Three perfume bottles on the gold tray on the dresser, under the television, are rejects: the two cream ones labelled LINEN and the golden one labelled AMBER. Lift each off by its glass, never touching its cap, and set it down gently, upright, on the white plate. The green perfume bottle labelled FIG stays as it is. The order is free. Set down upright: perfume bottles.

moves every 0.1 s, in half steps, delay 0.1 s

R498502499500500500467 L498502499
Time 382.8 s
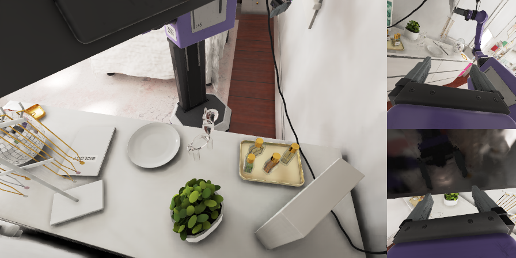C553 R462543357544529415418473449094e389590433 L561582455420507440442465573094e620594570

R503518503502500501500
R509542505507498504500
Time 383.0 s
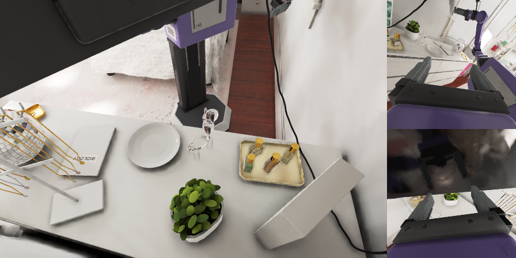C553 R461543357544529415418473449074e389590433 L561582455420507440442465573094e620594570

R518572508511496506500
R524596510516494507500
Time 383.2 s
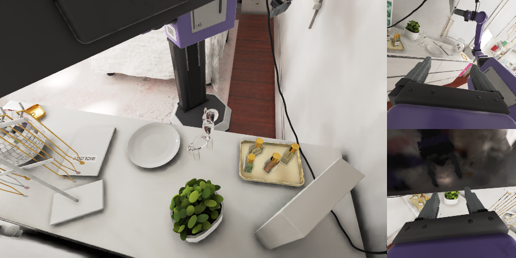C553 R462546357544531415419473448061e389591433 L561582455420507440442465573094e620594569

R531616514518494508500
R537632516522494511500
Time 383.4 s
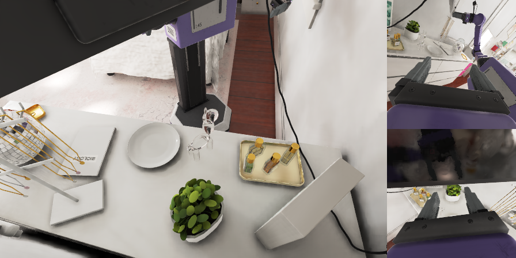C553 R464553358544535418420474446061e388593434 L561582455420507440442465573094e620594569

R544640519523494512500
R550646521528494511500
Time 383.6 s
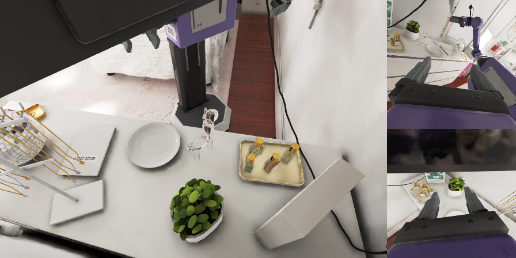C553 R467563359544541420422475443061e388595436 L561582455420507440442465573094e620594569

R558646523528494511500
R566642524530496510500
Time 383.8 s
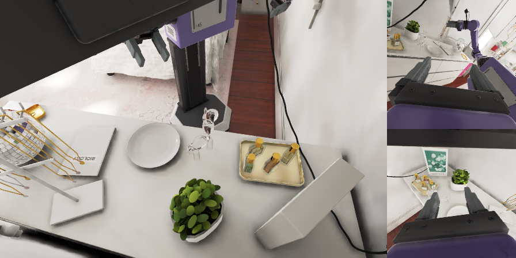C553 R471574360544548424423477440061e387596437 L561582455420507440442465573094e620594569

R574636524529500509500
R584628527531504508500
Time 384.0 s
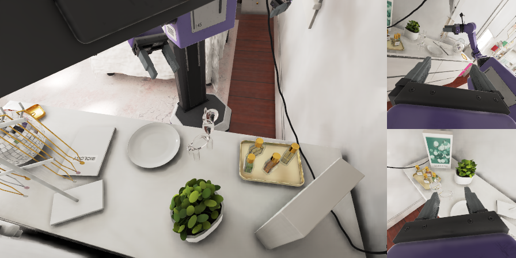C553 R477585362544555429425479438061e387596437 L561582455420507440442465573094e620594569

R596618529530508505500
R606606530530512504500
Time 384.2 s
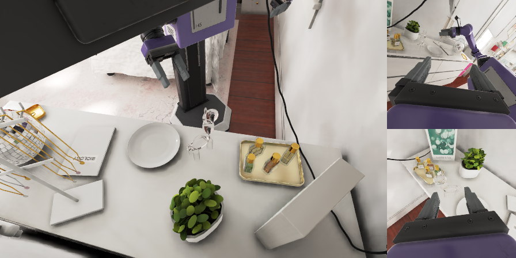C553 R483595364541562433424483437061e389594434 L561582455420507440442465573094e620594569

R617592528529514501500
R625580522527518500500
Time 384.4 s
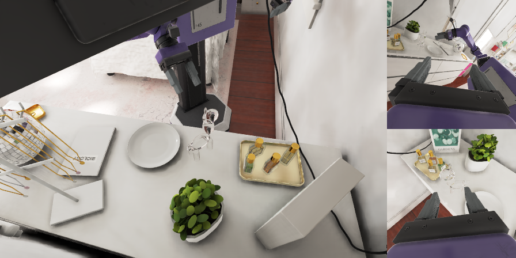C553 R492603366539567437422487438061e392589429 L561582455420507440442465573094e620594569

R631570511526520498500e616420401
R634560495522522497500
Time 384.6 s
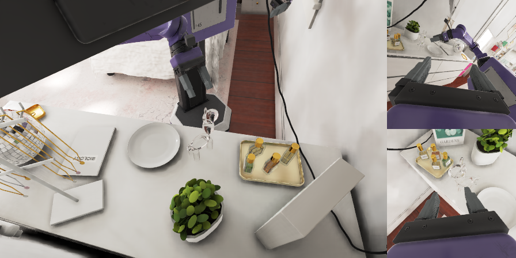C553 R502610368535572440419491442061e398582421 L560582455420507440442465573094e620594569

R631554471520522498500
R626546449518520497500
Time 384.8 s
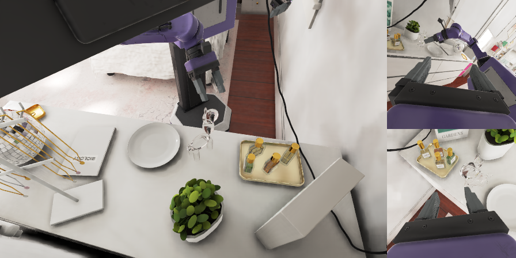C553 R512614367532576443416495446061e408576413 L561582455420507440442465573094e620594569

R615540426515518499500
R601534411513514500500
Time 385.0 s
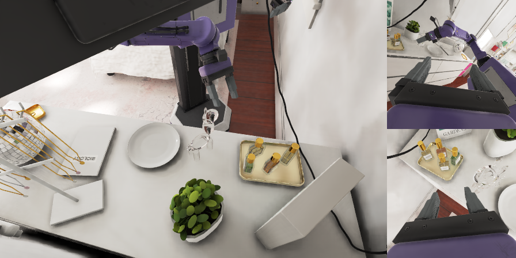C553 R522618363529578445413498451061e420573407 L561582455420507440442465573094e620594569

R582530405508510501500
R563528409506506500500
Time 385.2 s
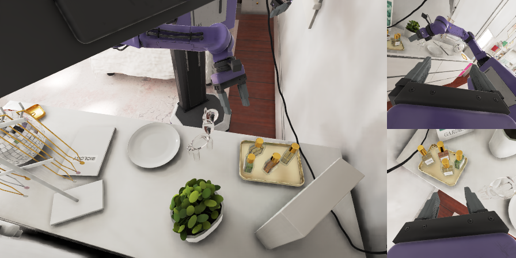C553 R530621356526581447411499454061e431571403 L561582455420507440442465573094e620594569

R546528424504504499500
R531528445
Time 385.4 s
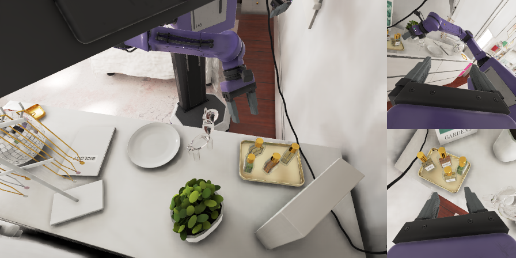C553 R535623349525582448410499456061e439572401 L561582455420507440442465573094e620594569

R516524463
R507516477
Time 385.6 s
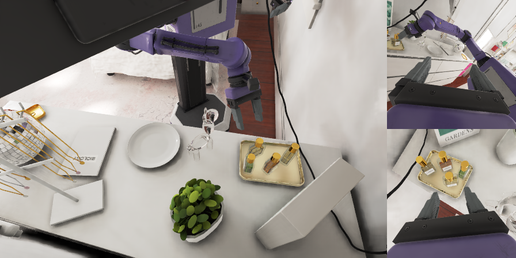C553 R538626345524582449410500457061e444573400 L561582455420507440442465573094e620594569

hold
R502504494
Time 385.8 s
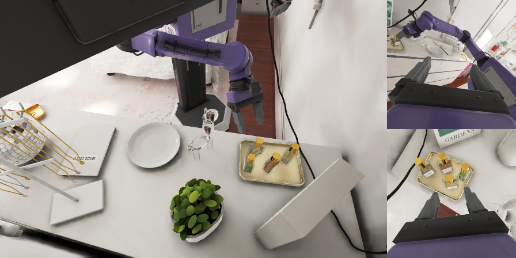C553 R538627343525582449410500457061e445574399 L561582455420507440442465573094e620594569

hold
hold
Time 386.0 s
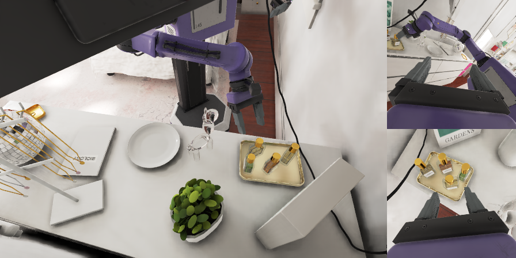C553 R538627343525582449410500457061e446574399 L561582455420507440442465573094e620594569

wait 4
R496502501
hold
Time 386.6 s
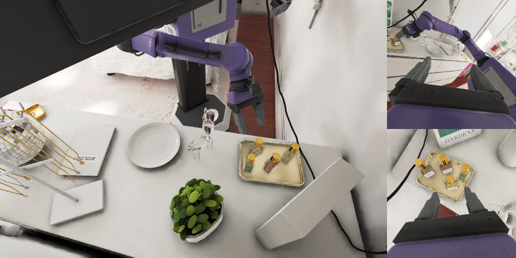C553 R539627343525582448410500457061e446574399 L561582455420507440442465573094e620594569

hold
hold
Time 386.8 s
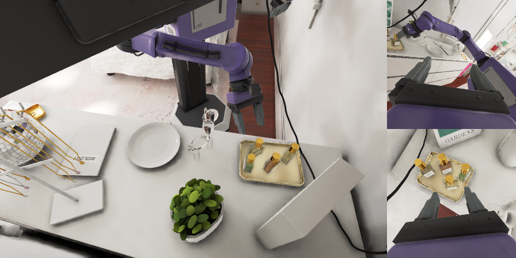C553 R538627343525582448410500457061e446574399 L561582455420507440442465573094e620594569

hold
R506520487500500500503
R514538475
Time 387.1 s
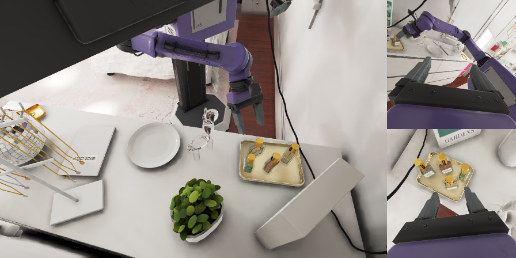C553 R538627343525582448410500457061e446574399 L561582455420507440442465573094e620594569

R519554466
R518558464500498500500
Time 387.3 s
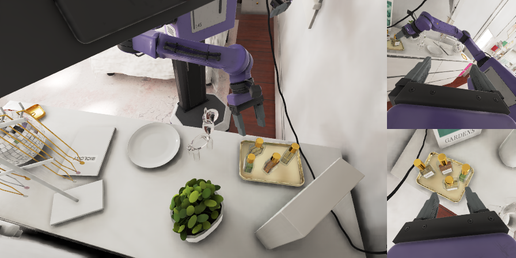C553 R539629341525582448410500457064e447575399 L561582455420507440442465573094e620594569

R517552468
R513546473
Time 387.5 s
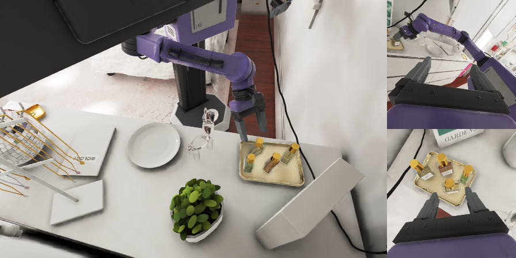C553 R541634339525582449410500457064e450578399 L561582455420507440442465573094e620594569

R509536480
R505526485
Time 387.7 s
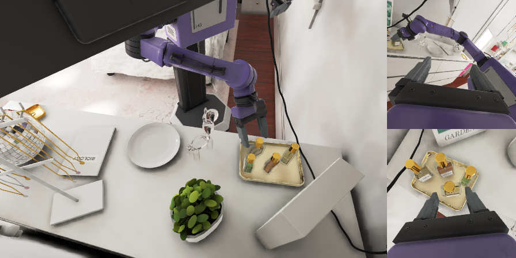C553 R542637336525582449410500456064e452580398 L561582455420507440442465573094e620594569

R503516490
R502510494
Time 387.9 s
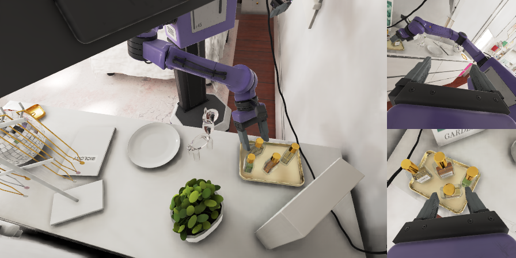C553 R543640335525582449410500456064e454581398 L561582455420507440442465573094e620594569

hold
hold
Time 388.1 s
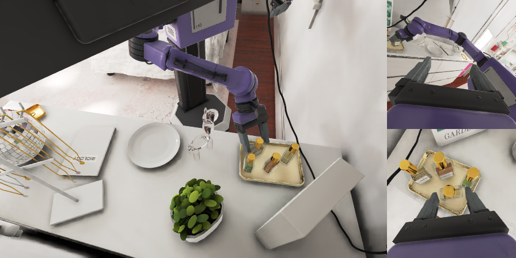C553 R543641334525582449410500456064e454582398 L561582455420507440442465573094e620594569

hold
R498502499500500500480
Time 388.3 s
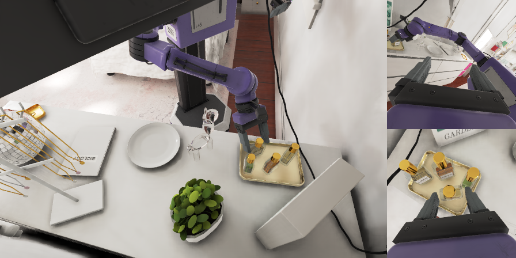C553 R543641334525582449410500456064e454582398 L561582455420507440442465573094e620594569

hold
hold
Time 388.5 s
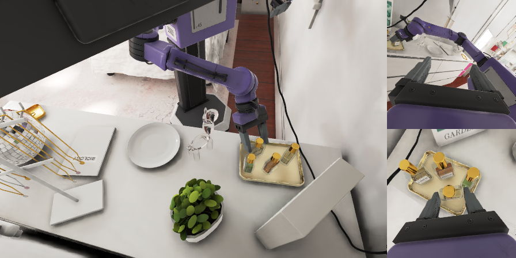C553 R543641334525582449410500456051e454582398 L561582455420507440442465573094e620594569

R498502499
hold
R498504499500500500492
R498500499
R499494502
R499486504
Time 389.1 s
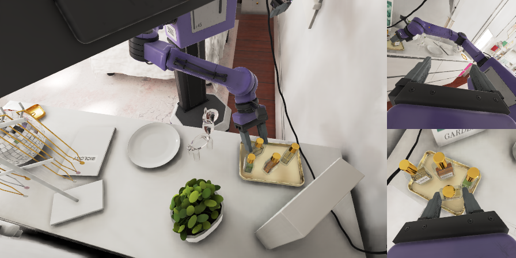C553 R543641334525582449410500456051e454582398 L561582455420507440442465573094e620594569

R499474508
R499466510
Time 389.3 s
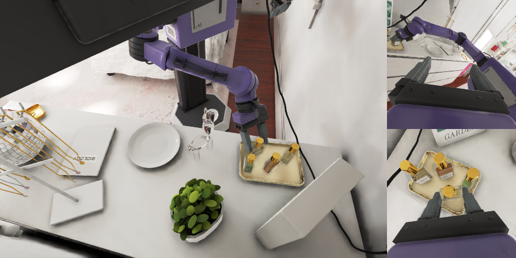C553 R543640334525582449410500456051e454581398 L561582455420507440442464573094e620594569

R498462512
R499468510
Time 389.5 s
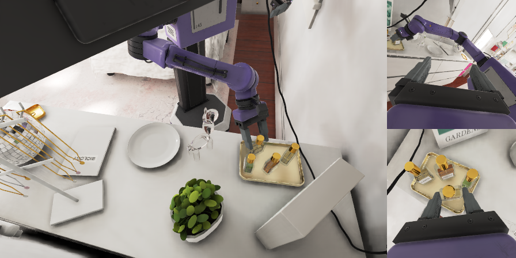C553 R543637335525582449410500456051e454580398 L561582455420507440442465573094e620594569

R498480508
R499490504
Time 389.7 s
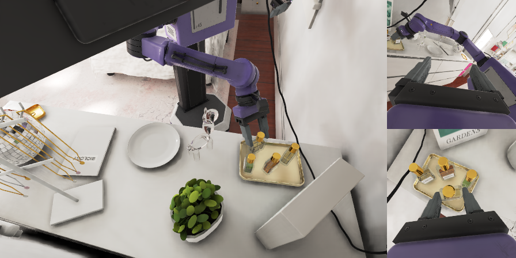C553 R543634336525582449410500456051e453579398 L561582455420507440442465573094e620594569

hold
hold
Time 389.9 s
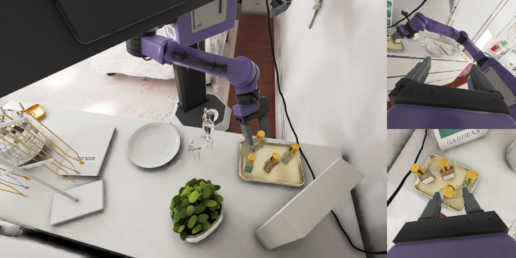C553 R543634336525582449410500456051e453578398 L561582455420507440442465573094e620594569

hold
R487500519500504500500
R474498540500510500500
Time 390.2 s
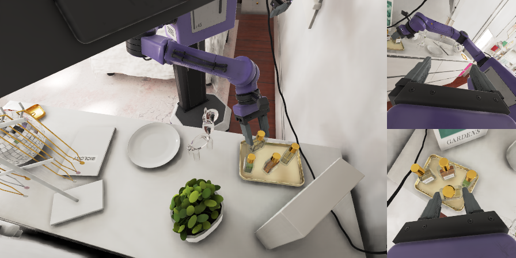C553 R543634336525582449410500456051e453578398 L561582455420507440442465573094e620594569

R461496563500514500500
R449496578500516500500e441484506
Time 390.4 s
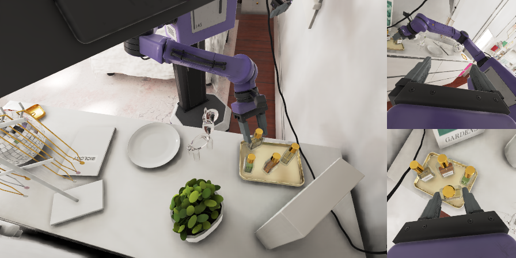C553 R541633339524582448409500458051e451577399 L561582455420507440442464573094e620594569

R436496593500520500500
R423496601500524500500
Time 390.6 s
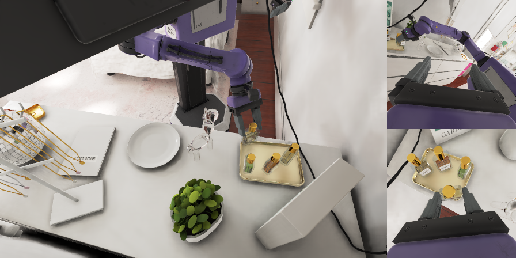C553 R537633346522582447407500462051e447576399 L561582455420507440442465573094e620594569

R409494605500528500500
R398494601500530500500
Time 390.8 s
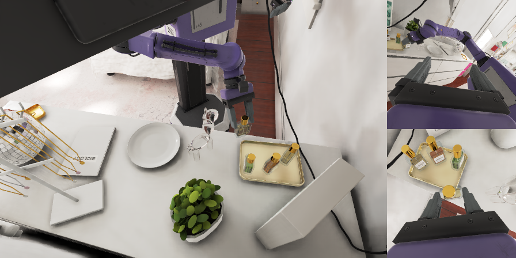C553 R531632353519582445405500468051e441575400 L561582455420507440442465573094e620594569

R381496587500530500500
R368496569502532501500
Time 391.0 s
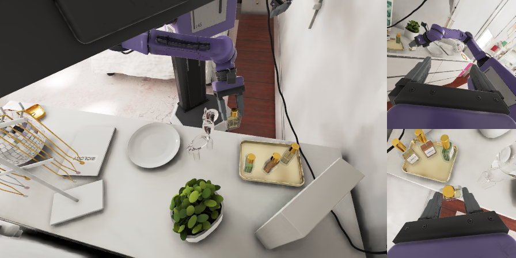C553 R524632361514582444403500476051e435573401 L561582455420507440442465573094e620594569

R359498540502532501500
R352498515502532501500
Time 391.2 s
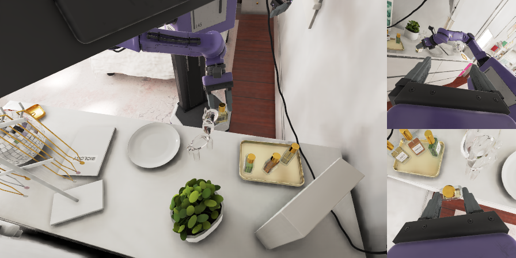C553 R513631367510582443401501484051e427573404 L561582455420507440442465573094e620594569

R353498488502530501500
R354498469499526502500
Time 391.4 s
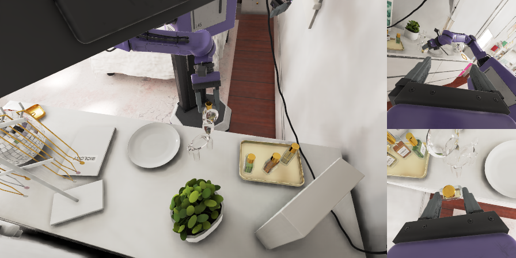C553 R502631368505582443400501492051e419574407 L561582455420507440442465573094e620594569

R361500457499524502500
R367500448499522502500
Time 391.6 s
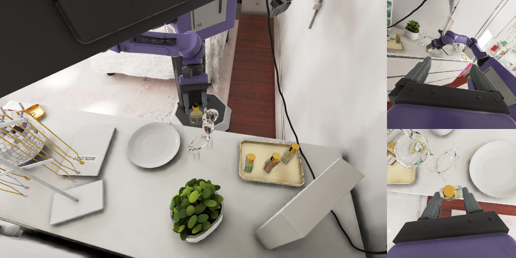C553 R491630365501582442400501499051e410577412 L561582455420507440442465573094e620594569

R375500445500522500500
R382502443500520500500
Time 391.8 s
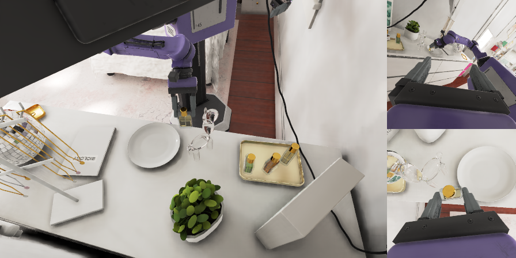C553 R481630361498582442400500504051e403581417 L561582455420507440442465573094e620594569

R390502443500518500500
R398504446499516502500
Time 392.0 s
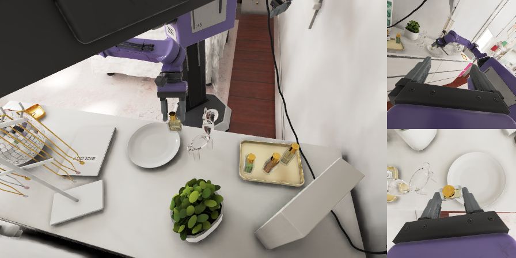C553 R472630357495582443400501510051e398584421 L561582455420507440442465573094e620594569

R407504449499514502500
R415506451499514502500
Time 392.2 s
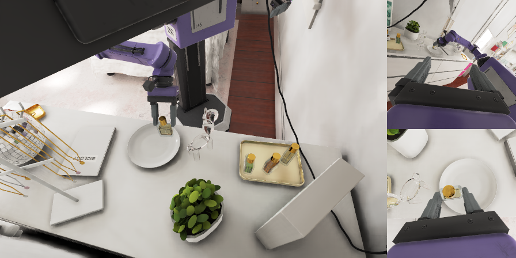C553 R464630352492582443401500514051e395587424 L561582455420507440442465573094e620594569

R422508456500512500500
R430510458500510500500
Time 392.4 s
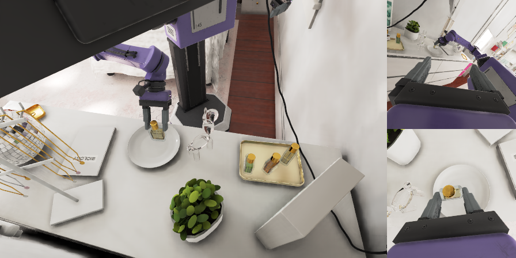C553 R457631348490582444402500517051e394589426 L561582455420507440442465573094e620594569

R436514462500508500500
R447520468498508499500
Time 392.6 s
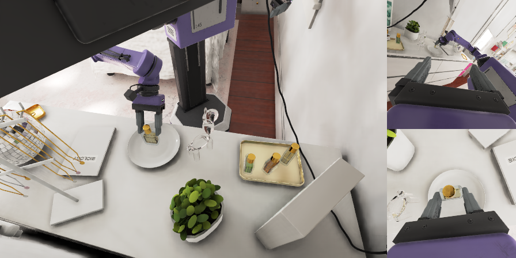C553 R452632345489582444402500520051e392591428 L561582455420507440442465573094e620594569

R459528476
R473536485
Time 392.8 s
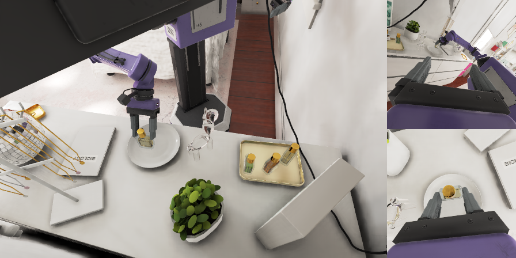C553 R448633343488582444402500522051e392592429 L561582455420507440442465573094e620594569

R484536493500502500500
R492534498
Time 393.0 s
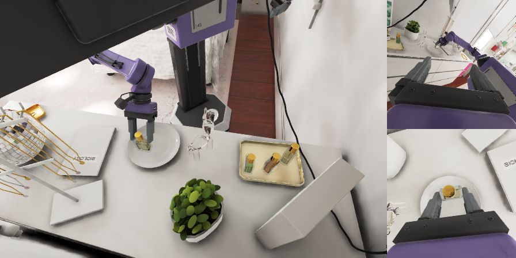C553 R446636341487582444403501523051e391592430 L561582455420507440442465573094e620594569

R496528499
R498522499
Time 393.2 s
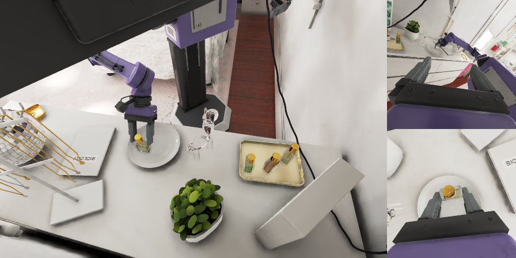C553 R445638341487582444403500523051e391593430 L561582455420507440442465573094e620594569

R500516500
hold
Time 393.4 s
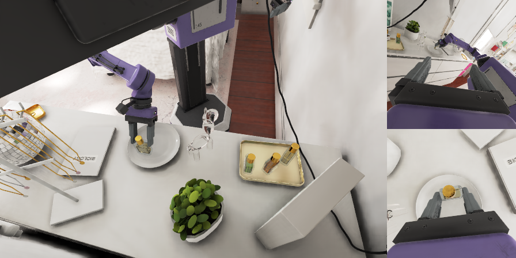C553 R445640341487582444403500523051e391593430 L561582455420507440442465573094e620594569

hold
hold
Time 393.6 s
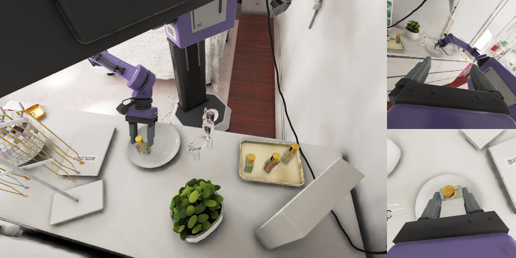C553 R445640341487582444403500523051e391593430 L561582455420507440442465573094e620594569

R500502500500500500500
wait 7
R500502500500500500518
